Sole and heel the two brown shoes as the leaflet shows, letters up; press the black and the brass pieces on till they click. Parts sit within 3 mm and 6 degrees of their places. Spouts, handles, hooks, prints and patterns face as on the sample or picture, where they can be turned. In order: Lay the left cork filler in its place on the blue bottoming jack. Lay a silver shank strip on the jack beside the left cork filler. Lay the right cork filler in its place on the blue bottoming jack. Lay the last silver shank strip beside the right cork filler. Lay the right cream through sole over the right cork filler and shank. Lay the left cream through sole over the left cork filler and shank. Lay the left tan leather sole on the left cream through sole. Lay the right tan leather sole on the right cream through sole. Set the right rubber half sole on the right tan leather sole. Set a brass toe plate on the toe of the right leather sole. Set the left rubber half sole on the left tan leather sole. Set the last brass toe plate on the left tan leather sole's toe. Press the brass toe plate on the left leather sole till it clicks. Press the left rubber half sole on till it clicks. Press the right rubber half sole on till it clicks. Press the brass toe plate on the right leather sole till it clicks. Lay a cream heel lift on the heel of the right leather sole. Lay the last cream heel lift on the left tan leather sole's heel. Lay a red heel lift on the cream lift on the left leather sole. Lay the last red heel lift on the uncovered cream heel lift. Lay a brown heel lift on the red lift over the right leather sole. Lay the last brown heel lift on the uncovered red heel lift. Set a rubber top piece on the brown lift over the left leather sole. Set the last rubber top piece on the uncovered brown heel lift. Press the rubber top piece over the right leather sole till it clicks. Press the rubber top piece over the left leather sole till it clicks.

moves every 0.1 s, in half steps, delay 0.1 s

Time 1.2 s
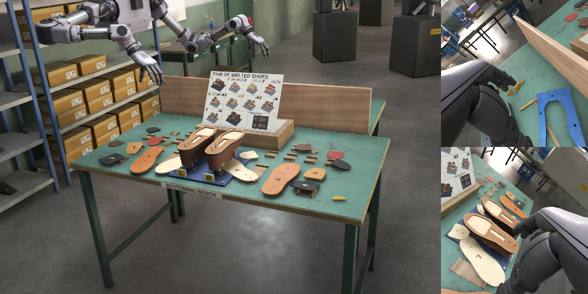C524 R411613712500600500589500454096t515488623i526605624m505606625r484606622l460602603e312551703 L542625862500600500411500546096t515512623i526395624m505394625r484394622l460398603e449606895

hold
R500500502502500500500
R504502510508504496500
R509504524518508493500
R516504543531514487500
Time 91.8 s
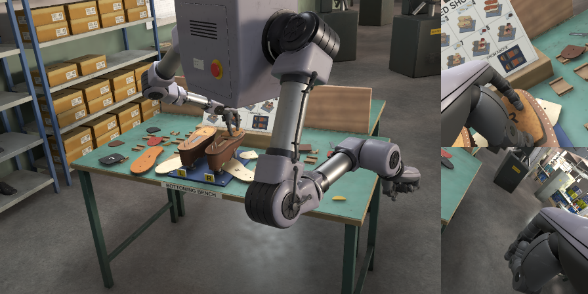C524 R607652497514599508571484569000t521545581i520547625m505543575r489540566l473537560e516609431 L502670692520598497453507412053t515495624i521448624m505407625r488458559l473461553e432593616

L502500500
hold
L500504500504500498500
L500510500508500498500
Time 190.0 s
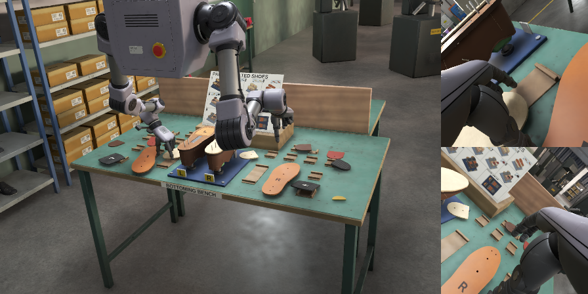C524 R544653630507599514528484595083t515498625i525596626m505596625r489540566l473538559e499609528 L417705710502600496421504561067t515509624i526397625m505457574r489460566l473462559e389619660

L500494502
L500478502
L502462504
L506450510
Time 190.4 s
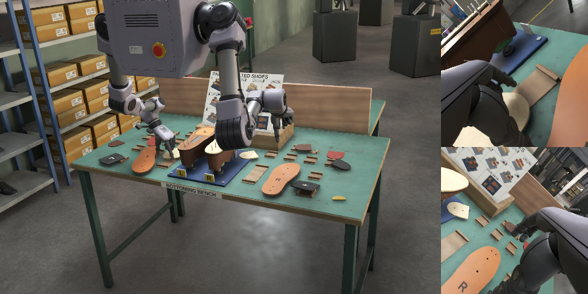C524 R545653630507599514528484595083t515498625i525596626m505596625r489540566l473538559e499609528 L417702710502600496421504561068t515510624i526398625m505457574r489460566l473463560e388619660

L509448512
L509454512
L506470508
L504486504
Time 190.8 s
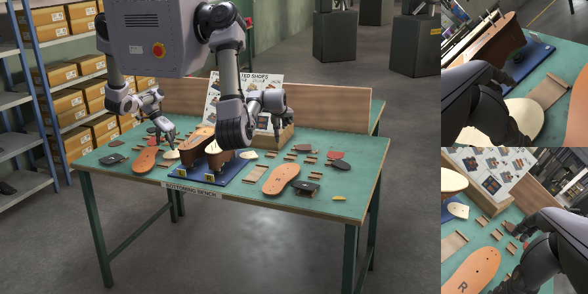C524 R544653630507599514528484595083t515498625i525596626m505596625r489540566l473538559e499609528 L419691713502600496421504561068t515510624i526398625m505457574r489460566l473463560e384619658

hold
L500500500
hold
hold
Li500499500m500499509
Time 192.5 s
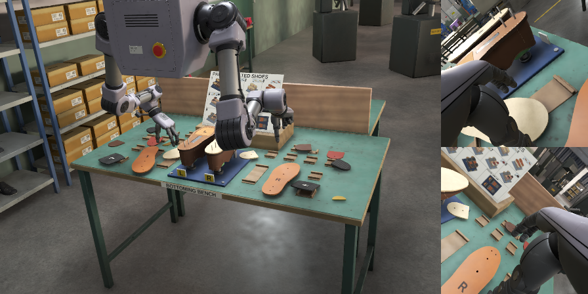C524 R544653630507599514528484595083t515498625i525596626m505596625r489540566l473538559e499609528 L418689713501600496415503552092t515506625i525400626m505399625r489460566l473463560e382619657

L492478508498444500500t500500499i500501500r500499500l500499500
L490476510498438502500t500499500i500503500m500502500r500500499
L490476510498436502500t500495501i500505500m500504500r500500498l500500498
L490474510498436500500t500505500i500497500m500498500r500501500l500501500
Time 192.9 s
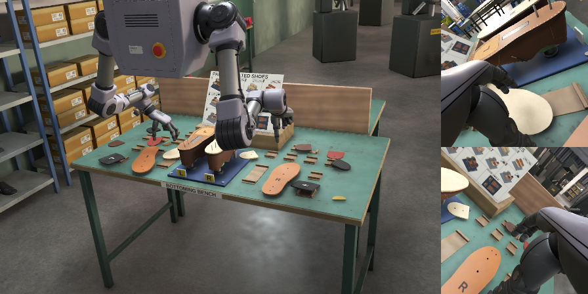C524 R544653630507599514528484595083t515498625i525596626m505596625r489540566l473538559e499609528 L416683716502600495400502506086t515503625i525402626m505401625r489460565l473462559e368617648

L490474508496436500500t500509498m500494500r500500501
L490474510496436500500t500510498i501494499l500500501
L492476510498438500500i500497499
L490476510498436500500
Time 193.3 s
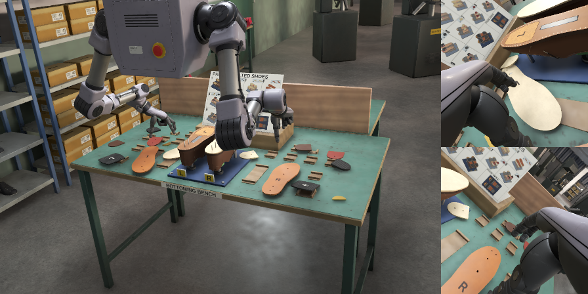C524 R544653630507599514528484595083t515498625i525596626m505596625r489540566l473538559e499609528 L415678717504600494406502465096t515511623i526397625m505395625r489460566l473463559e361615642

L490476510496436500500
L492474510496436500500
L492476510498438500500
L490476508498436500500
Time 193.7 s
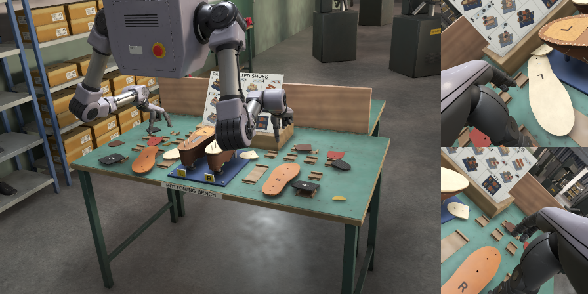C524 R544653630507599514528484595083t515498625i525596626m505596625r489540566l473538559e499609528 L413673720507600494432500427096t515511623i526397625m505395625r489460566l473462559e358615633

L490476508498434498500
L490476510498436498500
L490476510498436498500
L490476510496436500500
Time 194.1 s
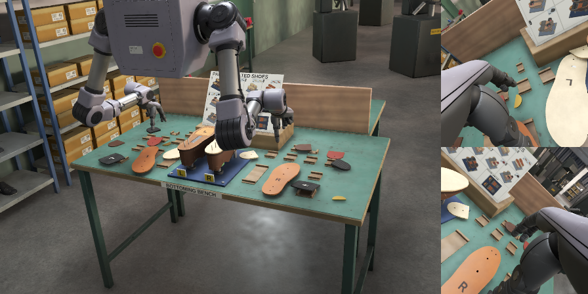C524 R544653630507599514528484595083t515498625i525596626m505596625r489540566l473538559e499609528 L410667722512599497473500404096t515511623i526397625m505395625r489460566l473462559e364618626

L492476510496434500500
L492476510498436498500
L492480506500444498500
L492482506498452500500
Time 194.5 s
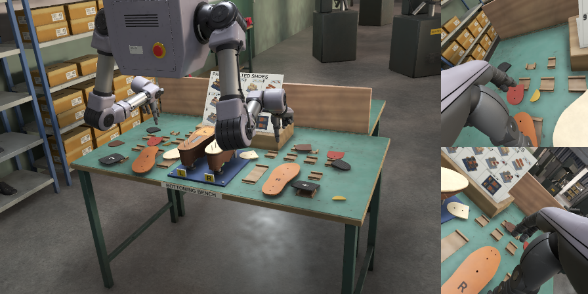C524 R545653630507599514528484595083t515498625i525596626m505596625r489540566l473538559e499609528 L408662724514599501520498402096t515511623i526397625m505395625r489460566l473462559e374622623

L496488506498462500500
L498492506500472500500
L498496502
hold
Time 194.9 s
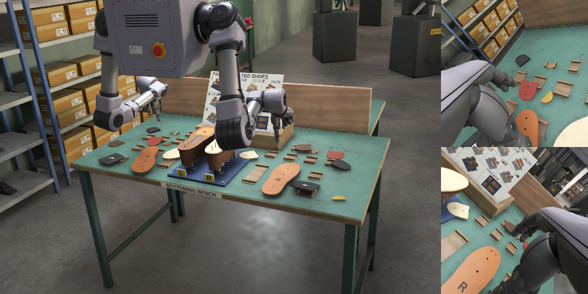C524 R545653630507599514528484595083t515498625i525596626m505596625r489540566l473538559e499609528 L407659725514599505544498410096t515511623i526397625m505395625r489460566l473462559e383624624

L500500500498500500500
hold
L500500500500500500500
B501499500
B504491500
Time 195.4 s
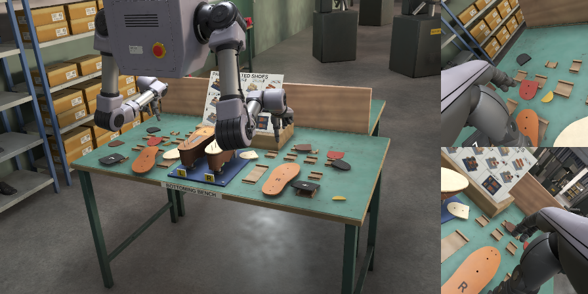C524 R544653630507599514528484595083t515498625i525596626m505596625r489540566l473538559e499609528 L407659725514599504544497410096t515511623i526397625m505395625r489460566l473462559e383624625

B511477500
B518464501
B522455501
B524451501
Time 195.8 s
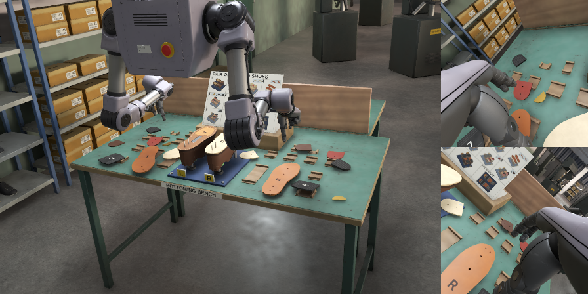C524 R554653630507599514528484595083t515498625i525596626m505596625r489540566l473538559e508609528 L417659725514599504544497410096t515511623i526397625m505395625r489460566l473462559e392624624

B522454500
B518463500
B512477500
B505491500
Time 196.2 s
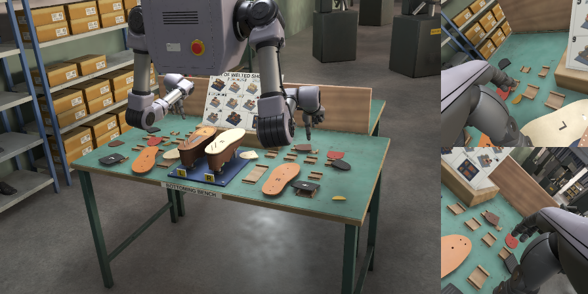C524 R576652630508599514528484595083t515498625i525596626m505596625r489540566l473538559e530609527 L439659724514599504545497411096t515511623i526397625m505395625r489460566l473462559e414624624

hold
hold
hold
hold
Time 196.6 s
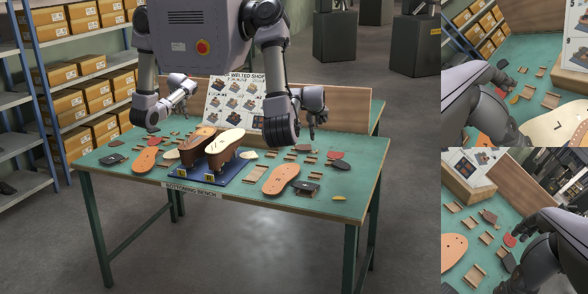C524 R578653630507599514528485595083t515498625i525596626m505596625r489540566l473538559e533609528 L440659724514599504545498411096t515511623i526397625m505395625r489460566l473462559e417624624

hold
L500502500
L500514500
L500530500
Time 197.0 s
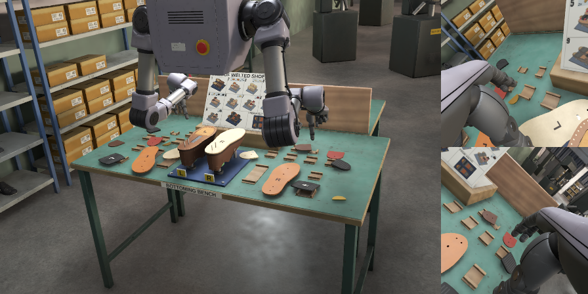C524 R578653630507599514528484595083t515498625i525596626m505596625r489540566l473538559e533609528 L441659724514599504545498410096t515511623i526397625m505395625r489460566l473462559e417624624

L498550500
L498564500
L500576498
L500584498
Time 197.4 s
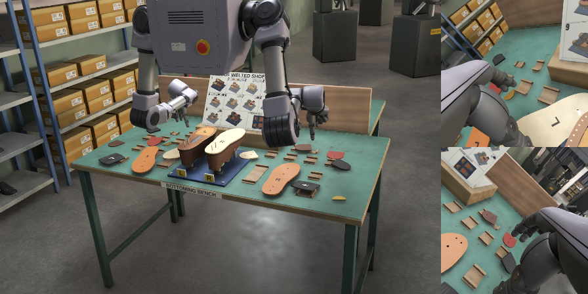C524 R578653630507599514528484595083t515498625i525596626m505596625r489540566l473538559e533609528 L440671724514599504545497411096t515511623i526397625m505395625r489460566l473462559e417624623

L500580500
L500568500
L500554500
L500540500
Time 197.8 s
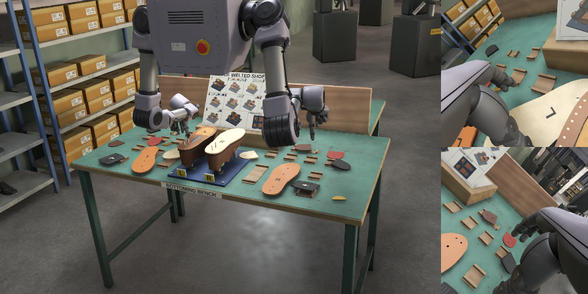C524 R578653630507599514528484595083t515498625i525596626m505596625r489540566l473538559e533609528 L440687724514599504544497410096t515511623i526397625m505395625r489460566l473462559e420624623

L498520500
hold
hold
hold
hold
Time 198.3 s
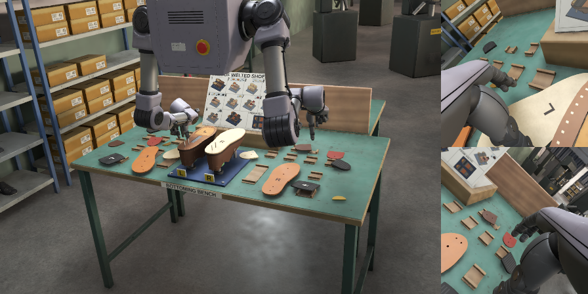C524 R578653630507599514528484595083t515498625i525596626m505596625r489540566l473538559e533609528 L440691724514599504545498411096t515511623i526397625m505395625r489460566l473462559e421625624

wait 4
Lm500501500
L500500498i500498499m500515500
Lt500501500m500541487
Lm500555464
Lm500544452
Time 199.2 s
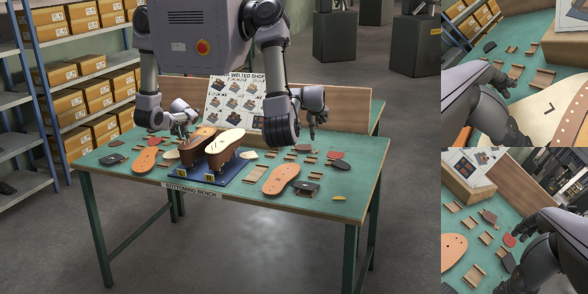C524 R578653630507599514528484595083t515498625i525596626m505596625r489540566l473538559e533609528 L440691724514599504545498411085t515512623i525399626m505424620r489460566l473462559e421625623

Lm500521463
hold
Lm500501494
Lm500500498
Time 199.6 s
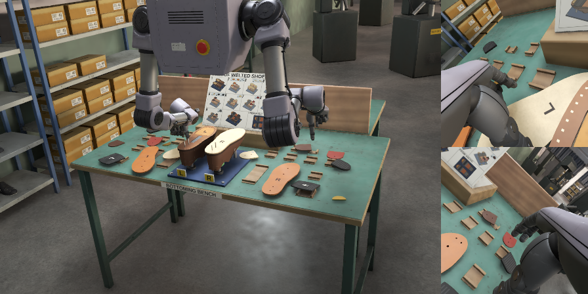C524 R578653630507599514528484595083t515498625i525596626m505596625r489540566l473538559e533609528 L440691724514599504545498411069t515512623i525400626m505457576r489460566l473462559e421625623

L494500498500498500500
L480500489502496500500
L465502476502492500500
L447504466504490498500
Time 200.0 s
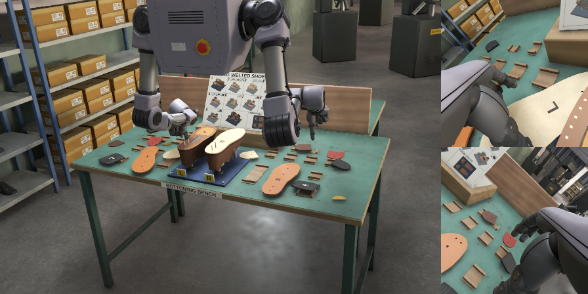C524 R578653630507599514528484595083t515498625i525596626m505596625r489540566l473538559e533609528 L437691722514599505546498411069t515512623i525400626m505457574r489460566l473462559e419624622

L440504459504488498500
L436504457504486498500
L442504461504486498500
L451502470504490498500
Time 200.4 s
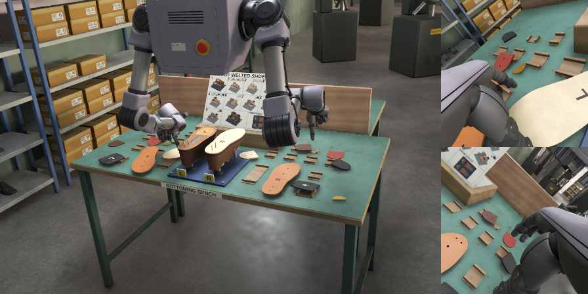C524 R578653630507599514528484595083t515498625i525596626m505596625r489540566l473538559e533609528 L423692713515598510556500417069t515512623i525400626m505457574r489460566l473462559e406620613

L469502479502494498500
L486502489
hold
L500500502
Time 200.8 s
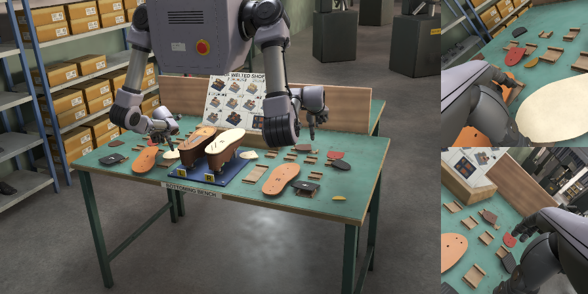C524 R578653630507599514528484595083t515498625i525596626m505596625r489540566l473538559e533609528 L419692710515598512558501419069t515512623i525400626m505457574r489460566l473462559e402618611

hold
hold
L504508502
L508518504
L512530509502500502500
